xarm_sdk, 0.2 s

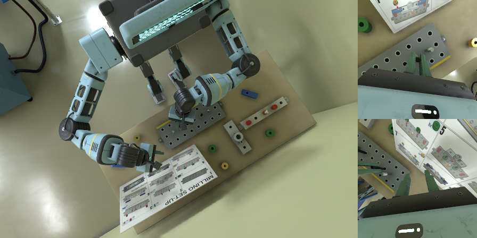R 535 -280 144, 31 37 -88, 77 -64 0, 38. L 455 -129 74, 33 -31 -89, -69 -72 -1, 11. Base. Camera 558 -179 1199, -12 6 -99, 52 86 -2
right.set_servo_cartesian([534.7, -279.8, 144.4, -179.9, -28.7, 50.2])
right.set_gripper_position(290)
left.set_servo_cartesian([455.5, -129.3, 73.8, -179.4, -27.0, -43.9])
left.set_gripper_position(86)
base.move(0.0, 0.0, 0.0)

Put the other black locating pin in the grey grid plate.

right.set_servo_cartesian([534.3, -279.7, 143.5, -179.8, -28.7, 50.4])
left.set_servo_cartesian([455.6, -129.0, 73.8, -179.8, -27.1, -43.9])
left.set_gripper_position(0)
base.move(0.1, 0.1, 0.0)
